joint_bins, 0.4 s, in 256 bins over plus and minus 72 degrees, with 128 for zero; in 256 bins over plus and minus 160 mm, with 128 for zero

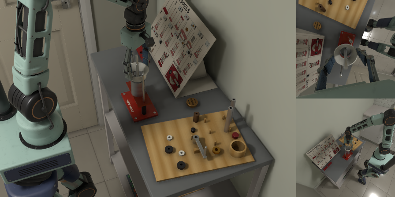R joints -24 11 -2 116 1 53 81, 404 151 195, 0 0 -100, -87 -50 0, 83. Torso joints 400. Base. Camera 82 -848 1089, 24 66 -71, 94 -35 -1

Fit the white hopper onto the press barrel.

128 129 128 129 128 125 128 134 128 128 128 128
